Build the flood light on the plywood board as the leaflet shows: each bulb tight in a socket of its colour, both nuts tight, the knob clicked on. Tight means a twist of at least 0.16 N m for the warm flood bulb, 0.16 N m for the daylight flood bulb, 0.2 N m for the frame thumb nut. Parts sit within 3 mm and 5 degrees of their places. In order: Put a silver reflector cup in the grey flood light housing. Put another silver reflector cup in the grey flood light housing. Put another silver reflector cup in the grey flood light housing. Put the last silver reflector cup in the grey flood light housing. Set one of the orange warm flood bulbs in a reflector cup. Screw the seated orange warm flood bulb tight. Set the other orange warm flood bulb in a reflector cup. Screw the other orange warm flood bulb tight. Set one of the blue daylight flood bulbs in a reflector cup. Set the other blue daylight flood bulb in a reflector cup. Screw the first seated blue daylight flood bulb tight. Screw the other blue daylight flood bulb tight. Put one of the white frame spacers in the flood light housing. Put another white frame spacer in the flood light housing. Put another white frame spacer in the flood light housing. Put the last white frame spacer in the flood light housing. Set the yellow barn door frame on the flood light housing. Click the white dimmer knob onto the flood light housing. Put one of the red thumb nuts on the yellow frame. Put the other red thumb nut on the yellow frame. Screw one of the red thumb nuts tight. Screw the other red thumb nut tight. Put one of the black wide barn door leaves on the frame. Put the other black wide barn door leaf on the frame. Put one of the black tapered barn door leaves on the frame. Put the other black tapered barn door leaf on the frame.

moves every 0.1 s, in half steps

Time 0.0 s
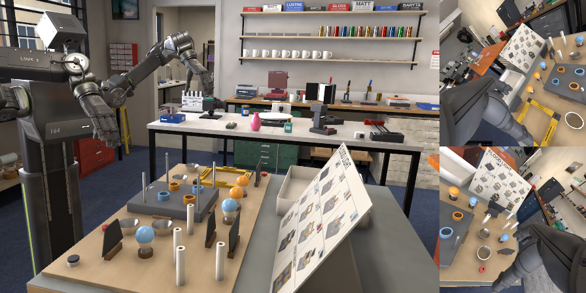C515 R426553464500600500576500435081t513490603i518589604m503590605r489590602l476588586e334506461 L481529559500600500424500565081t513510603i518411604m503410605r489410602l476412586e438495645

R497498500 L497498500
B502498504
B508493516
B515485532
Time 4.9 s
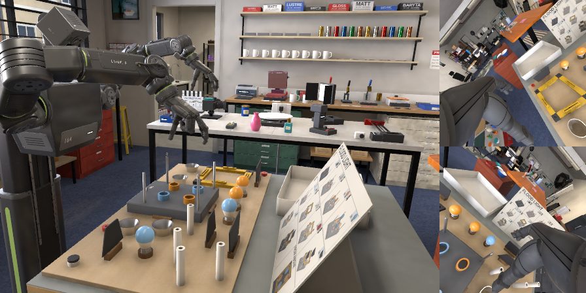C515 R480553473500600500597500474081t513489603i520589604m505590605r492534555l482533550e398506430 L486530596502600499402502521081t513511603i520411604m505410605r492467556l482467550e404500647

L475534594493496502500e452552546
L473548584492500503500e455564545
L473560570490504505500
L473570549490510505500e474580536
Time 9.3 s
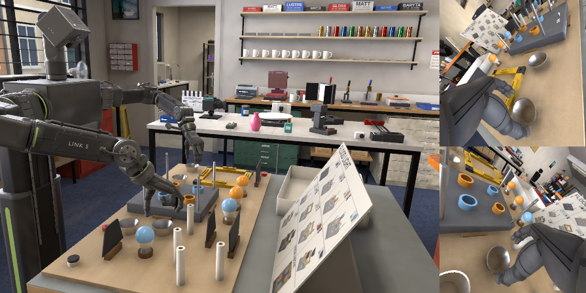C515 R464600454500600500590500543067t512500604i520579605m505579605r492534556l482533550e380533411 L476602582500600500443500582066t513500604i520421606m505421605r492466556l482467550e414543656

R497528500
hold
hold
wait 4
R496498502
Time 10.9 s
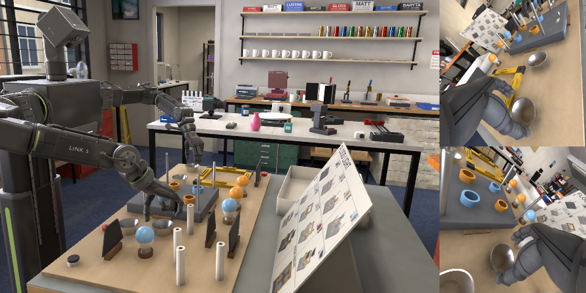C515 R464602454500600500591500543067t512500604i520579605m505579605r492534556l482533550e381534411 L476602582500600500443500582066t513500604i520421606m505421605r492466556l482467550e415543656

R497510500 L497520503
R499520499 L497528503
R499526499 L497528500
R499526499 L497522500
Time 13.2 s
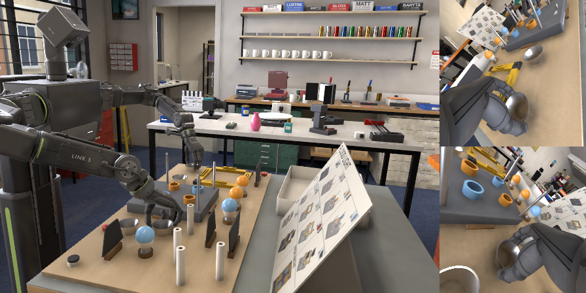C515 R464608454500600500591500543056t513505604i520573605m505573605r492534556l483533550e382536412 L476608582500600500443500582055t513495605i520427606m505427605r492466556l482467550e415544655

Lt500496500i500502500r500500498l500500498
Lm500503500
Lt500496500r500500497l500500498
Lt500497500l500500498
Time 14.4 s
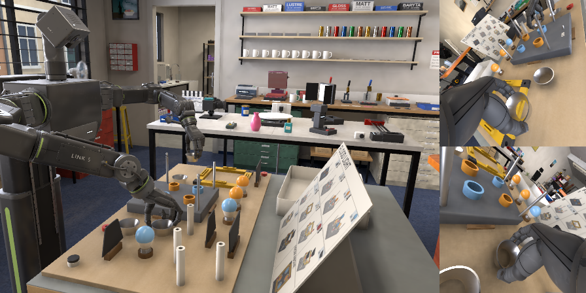C515 R464608454500600500591500542056t513505604i520573605m505573605r492534556l483533550e382536412 L477593570500600500445500583053t513494605i520428605m505429605r492466554l482467548e421542652

L512476369500508500500i500500501
L511478368499508499500i500500501
L510476369499508499500
Rt500501500 L510476369499510499500
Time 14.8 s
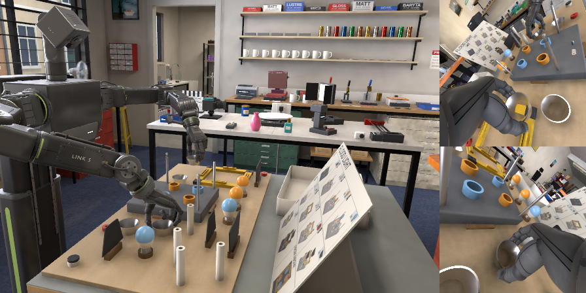C515 R464608454500600500591500543056t513505604i520573605m505573605r492534556l483533550e382536412 L480590551499600500448500586054t513494605i520427606m505429605r492466554l482467549e438542639

R497498500 L512478369499510499500
L512478369499508499500e574490386
L512478369499508499500e564488385
L511478368499508499500e555488379
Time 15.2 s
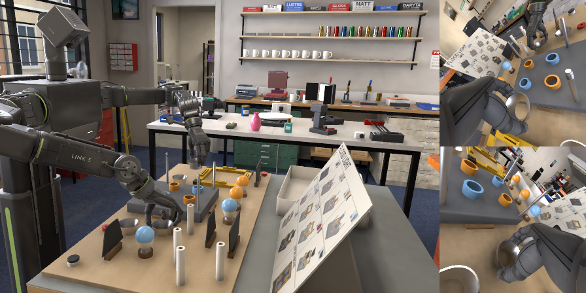C515 R464608454500600500591500543055t513505604i520573605m505573605r492534556l483533550e382536412 L483586526499600501454499589054t513494605i520427606m505429605r492466554l482467549e451540621

L511488374499508499500e545496381
L510506381499508499500e536504386
L508526406
Rt500502500 L505542439499504499500
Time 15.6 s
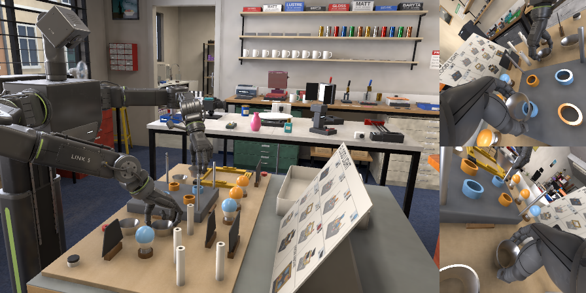C515 R464609454500600500591500543055t513506604i520573605m505573605r492534556l483533550e382536412 L485588507499600501457499590054t513494605i520427606m505429605r492466554l482467549e458540603

L502544472
L501534493
L499520501
L499510504
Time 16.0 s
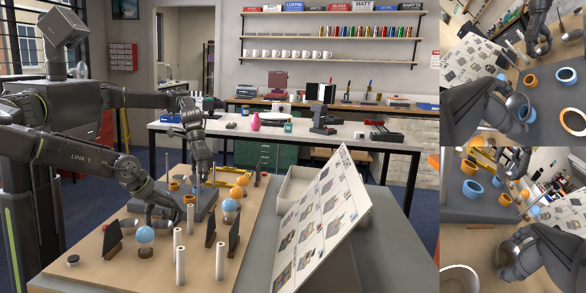C515 R464608454500600500591500543055t513506604i520573605m505573605r492534556l483533550e382536412 L485593505499600500458499591054t513494605i520427606m505429605r492466554l482467549e458543599

L497504503
hold
hold
Ri501499500
hold
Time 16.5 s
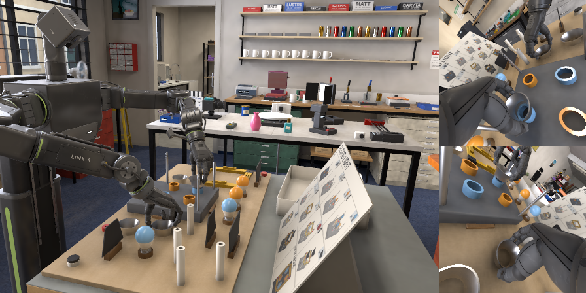C515 R464608454500600500591500543055t513506604i520573605m505573605r492534556l483533550e382536412 L485594505500600500458500591054t513494605i520427606m505429605r492466554l482467549e458544599

Rt500501501
Ri500499500
Ri499500500
hold
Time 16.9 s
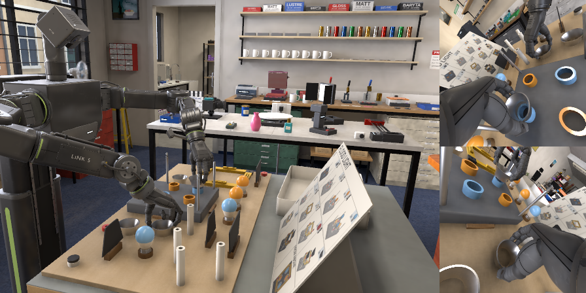C515 R464608454500600500591500543055t513506605i520573605m505573605r492534556l483533550e382536412 L485593505500600500458500591054t513494605i520427606m505429605r492466554l482467549e458544599

Ri499498500m500498500r500500499 L499498504
Rt500502500i500497500r500500498l500500498
hold
Ri500499500r500500497l500500498
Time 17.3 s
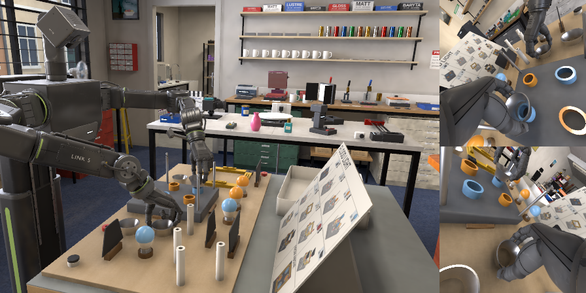C515 R464608454500600500591500543054t513506605i520572605m505572605r492534554l483533549e382536412 L485593505500600500458500591054t513494605i520427606m505429605r492466554l482467549e458544599

Ri500499500l500500498
hold
Rr499501498l500501499 L499500501
Rl500501499 L500506503501500501500
L502512504503500506500
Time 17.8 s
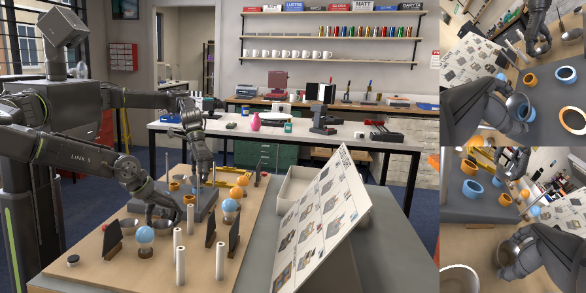C515 R464608454500600500591500543054t513506605i520572605m505572605r491535551l482534547e382536412 L486594505499600500458499591054t513494605i520427606m505429605r492466554l482467549e458544599

L500516503
L500518503
L499520501
L497520503
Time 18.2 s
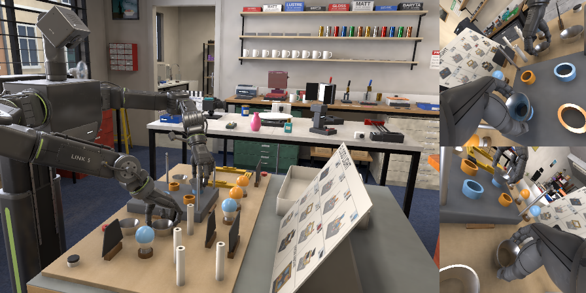C515 R464608454500600500591500543054t513506605i520572605m505572605r491535551l482534546e382536412 L486596506497600502458497591054t513494605i520427606m505429605r492466554l482467549e458546598

L497518503
L499516501
hold
L499506501
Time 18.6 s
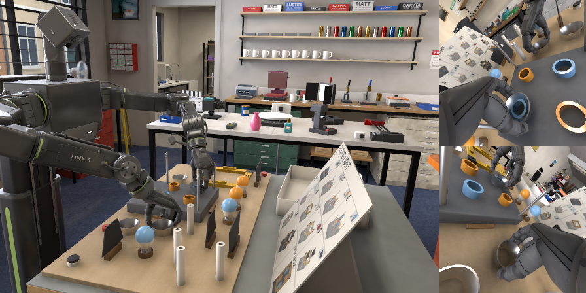C515 R464608454500600500591500543054t513506605i520572605m505572605r491535551l482534546e382536412 L486600505497600501458497591054t513494605i520427606m505429605r492466554l482467549e458547598

hold
hold
hold
R499488501 L497500503500498500500
R497472503 L497496503t500499500m500500499
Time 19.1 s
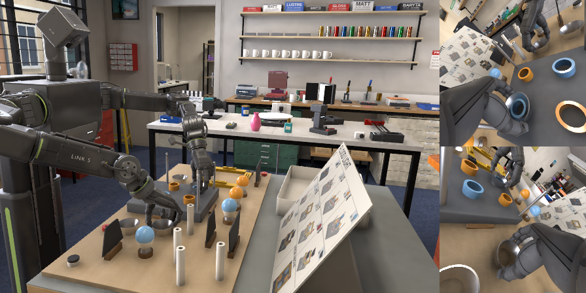C515 R464608454500600500591500543054t513506605i520572605m505572605r491535551l482534546e382536412 L486600505497600501458497591053t513494605i520427606m505429605r492466554l482467549e458547598

R497432503 L497484503t500501500i500499500m500499500
R497394503e483464498 L497464503t500502500i500498500m500498500
R500368508e482452499 L497426503t500503500i500497500m500497500
R506362517e493448504 L495398512t500503500i500497500m500497500
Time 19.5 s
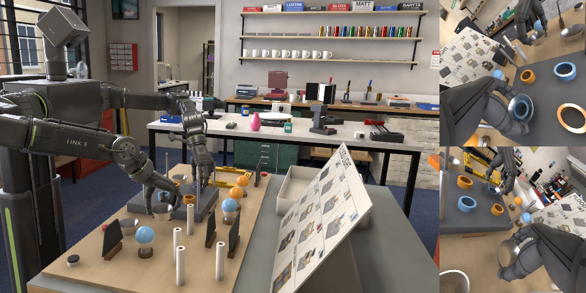C515 R464594454500600500591500542053t513506605i520572605m505572605r491535551l482534546e379531411 L486595506497600502457497590056t513495605i520426606m505427605r492466554l482467549e458545599

R518374542 L480408542499498499500t500506500i500495500m500493500
R534394570 L464444576499492499500r500500501l500500501
R549424600 L453494606499488499500e471492604
R558456617 L448530621499486499500t500501500e462506615
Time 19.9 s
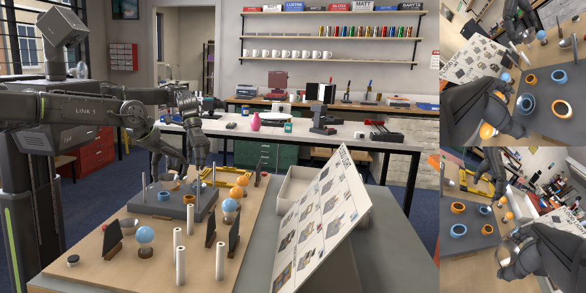C515 R469576463500600500590500543053t513506605i520572605m505572605r491535551l482534546e384523415 L481584515498600501454499589068t512501605i520421606m505421605r492466555l482467549e456540609

R559494621 L444550625499486499500
R555528611e600490563 L442558627501486499500
R540564583e581508551 L441560625501486499500l501501500
R525588553e559522536 L443560617501486499500
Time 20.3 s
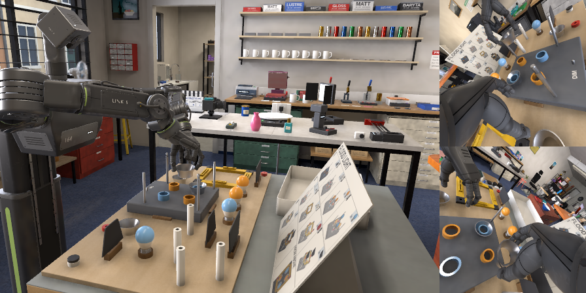C515 R478578482499600500591501543053t513506605i520572605m505572605r491535551l482534546e400520425 L472593536500600500447500585068t512501605i520421606m505420605r492466555l482467550e446542629

R508590527e537536518 L454556588500490500500
R502576510e523536508 L471548552
R499554501e513524504 L484534523
R499534499e507516501 L493522507
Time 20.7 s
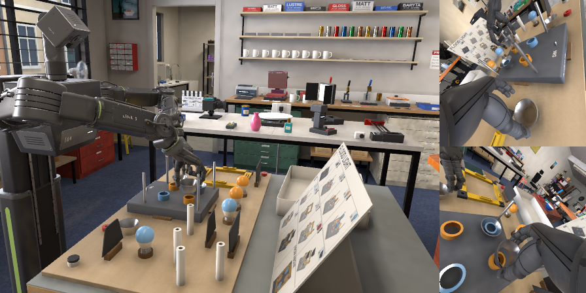C515 R480591485500600500591500543053t513506605i520572605m505572605r491535551l482534546e405525427 L467601547501600499443501582068t512501605i520421606m505420605r492466555l482468550e438545639

hold
R497506500
hold
hold
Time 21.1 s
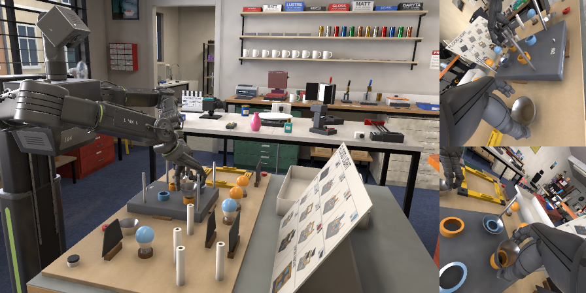C515 R480593485500600500591500543053t513506605i520572605m505572605r491535551l482534546e405526427 L466602547500600500443500582068t512501605i520421606m505420605r492466555l482468550e437546639

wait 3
L499498499
L497498497
hold
hold
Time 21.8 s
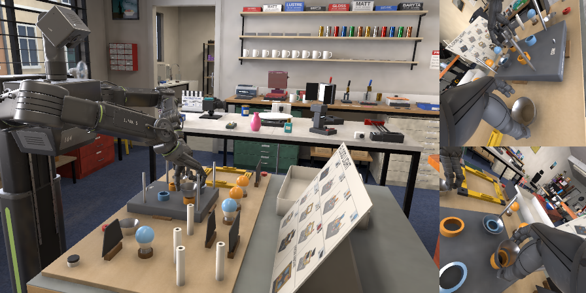C515 R480593485500600500591500543053t513506605i520572605m505572605r491535551l482534546e405526427 L466602547500600500443500582068t512501605i520421606m505420605r492466555l482468550e438546639

hold
R497502500497500500500 L497510500
R497506500494500503500i499499500 L497520500
R499508501492500503500 L497530500
R500508500492500503500 L497530500
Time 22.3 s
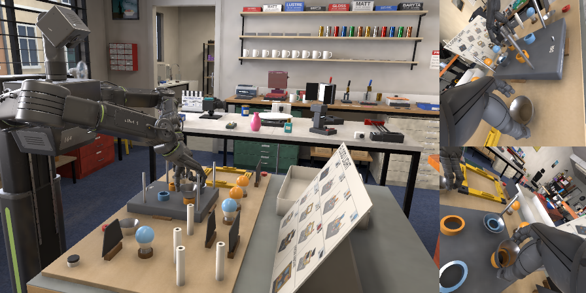C515 R480594485499600498590502543053t513506605i519572605m505572605r491535551l482534546e406526428 L466605547500600500443500582068t512501605i520421606m505420605r492466555l482468550e438547639

R500512500493500502500 L499524499
R497514500 L499514499
R497520500
R497522500i501498500 L497502500
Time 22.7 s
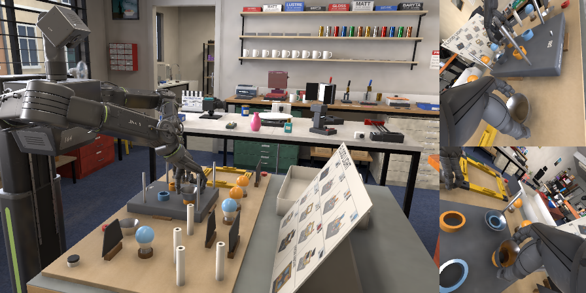C515 R480597485498600494590504542053t513506605i519572605m505572605r491535551l482534546e408526429 L466608547500600500443500582068t512501605i520421606m505420605r492466555l482468550e438549638

R497520500
R497516500m500498500
R497510500i500499500
Rt500503500
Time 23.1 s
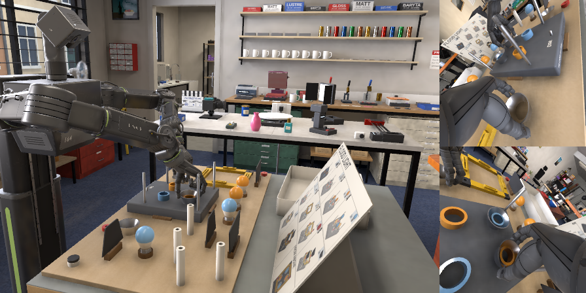C515 R480600485498600494590504542053t513506605i520571605m505571605r491535551l482534546e408528429 L466609547500600500443500582068t512501605i520421606m505420605r492466555l482468550e438549638

hold
hold
Rt500502500 Lt500498500i500501500m500503500
R497498500500502500500t500501500m500499500 Lt500495500i500504500m500505500
R497488500t500499500i500501500m500501500
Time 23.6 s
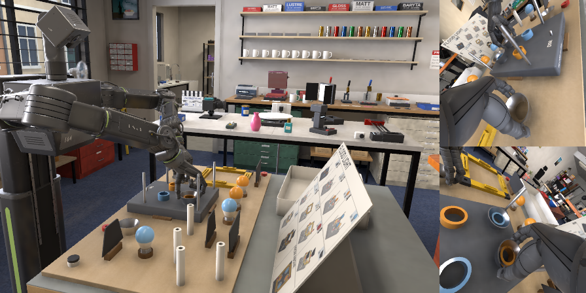C515 R480600485498600494591504542052t513507605i520571605m505571605r491535551l482534546e408528429 L466609547500600500443500582064t513499605i520422606m505423605r492466555l482468550e438549638

R497470500t500498500i500502500m500502500 Lt500496500i500504500m500505500
R499436499t500498500i500503500m500503500 Lt500499500i500499500m500501500
R493406496t500497500i500503500m500503500e480454495 Lt500495500i500501500m500502500r500500499
R471404481501500499500t500495500i500506500m500506500r500500501l500500501e460454479 Lt500498500r500500501
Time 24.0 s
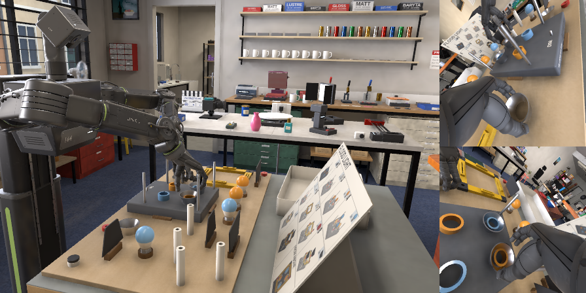C515 R480592485498600494591504541057t513504605i520573605m505574605r491535551l482534546e407524428 L466609547500600500443500582058t513496605i520424606m505426605r492466555l482468550e438549638

R446424464503504500500i500506500m500506500r500500502l500499502e439466463 Lt500498500i500501500r499500500
R423470445503508500500e422490446 Lt500496500i500502500m500503500r500500499l500499499
R410510432503510500500r500500502l501499502e412514439 Lr500500497l500500498
R404538427504512498500r500500502l500500501e402528438 Lm500503500
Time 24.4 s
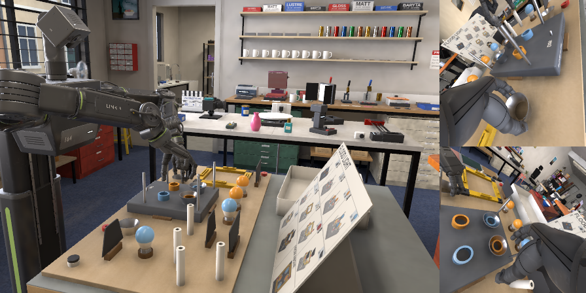C515 R472583479499600496592503539067t513500605i520579605m505580606r491535553l482533548e395521420 L466609547500600500443500582054t513493605i520426606m505427605r492466555l482467549e438549638

R400548426504512498500t500499499l500500501 Lt500496500i500502500m500504500r500500498l500500498
R398550427504512498500l500500501 Lt500497500i500501500m500503500r500499498
R397550429503512500500r500500501 Lt500498500r500499499l500499499
R398552430504512501500 Lt500499500m500502500
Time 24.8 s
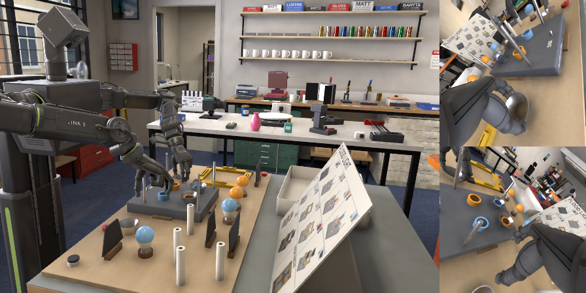C515 R454592465500600498595500532068t513499604i520579605m505580605r491535554l482533549e376528411 L466609547500600500443500582053t513493605i520427606m505428606r492466552l482467547e438549638

R404552433504512501500r500499501 Lr500500501l500500501
R429550450503510500500 Lt500499500i500499500m500501500
R457544470 Lt500499500r500500502
R481532488
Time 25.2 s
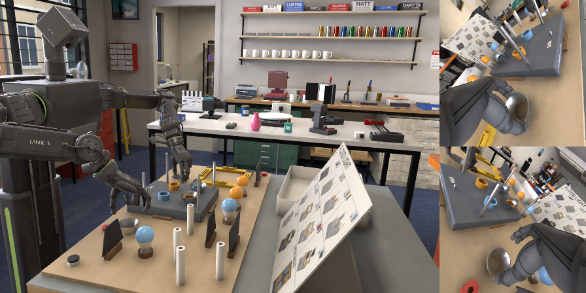C515 R442599456501600500596499527068t512499604i520579605m505580605r491534555l482533550e360536407 L466608547500600500443500582054t513494605i520426606m505428606r492466552l482467548e438549638

Ll501500501
R497508500
hold
Li500501500
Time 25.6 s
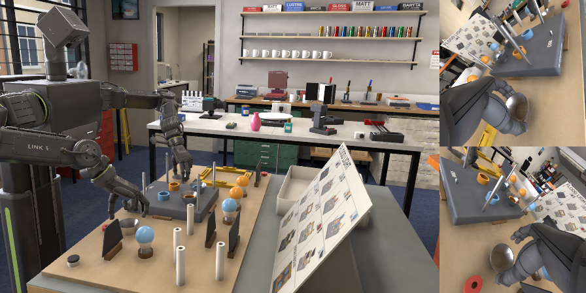C515 R441602455500600500596500526068t512499604i520579605m505580605r491534555l482533550e359537407 L466609547500600500443500582054t513494605i520426606m505428606r492466554l482467549e438549638

hold
hold
hold
hold
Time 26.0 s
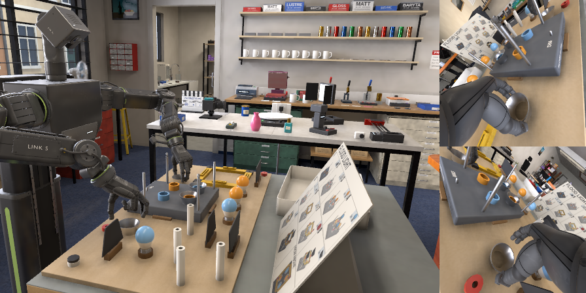C515 R441602455500600500597500526068t512499604i520579605m505580605r491534555l482533550e359537407 L466609547500600500443500582054t513494605i520426606m505428606r492466554l483467549e438549638

R499510501 L497488500t500499500
R500520503 L497472500
R500528503 L499434501
R499528501 L500396500i500499500
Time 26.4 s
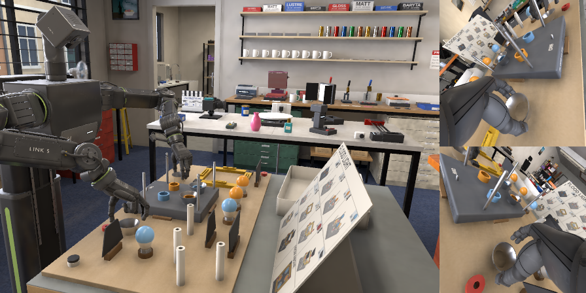C515 R441605455500600500597500526068t512499604i520579605m505580605r491534555l482533550e360537407 L466605547500600500443500582054t513494605i520426606m505428606r492466554l483467549e438547639

R499522501 L498368496r500501501
R499514501500500500500e507502501 L497360489500504500500e508442494
R499508501e506506500 L495364468500514500500
L494374442500526500500t500497500i500501500
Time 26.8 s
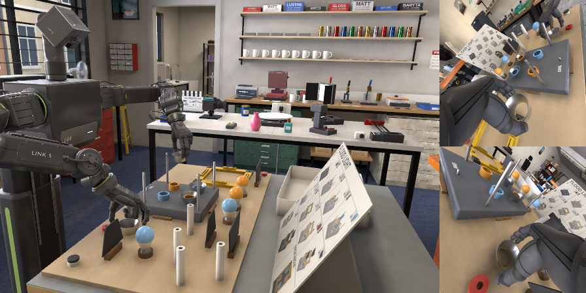C515 R441608455500600500597500526068t512499604i520579605m505580605r491534555l482533550e362538407 L466585546501600500444500583054t513494605i520426606m505428606r492466555l483467549e439539638

L494394415500536500500m500502499r500499499
L492414397500544500500t500496500i500502500r500499498l500500499
L492432386500548500500t500498500i500501500
R497498500 L490448384500548500500
